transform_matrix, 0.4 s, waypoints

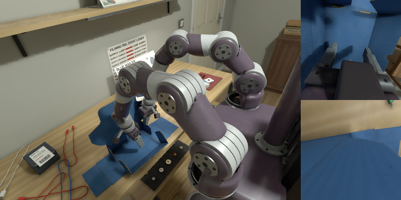R 498 -65 87, 21 6 -97, -21 -97 -11, 0. L 469 60 71, -5 -22 -97, -97 23 -1, 72. Base. Camera 24 469 751, 50 -64 -58, -82 -56 -9
right matrix: 0.954 -0.207 0.215 0.498 -0.225 -0.972 0.064 -0.065 0.196 -0.109 -0.975 0.087; gripper: 0.000
left matrix: -0.225 -0.973 -0.047 0.469 -0.948 0.230 -0.222 0.060 0.227 -0.005 -0.974 0.071; gripper: 0.072
base: 0.000 0.000 0.000

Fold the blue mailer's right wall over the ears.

right matrix: 0.953 -0.207 0.219 0.498 -0.225 -0.972 0.062 -0.065 0.200 -0.108 -0.974 0.082
left matrix: -0.229 -0.973 -0.018 0.454 -0.972 0.230 -0.044 0.138 0.047 0.008 -0.999 0.113
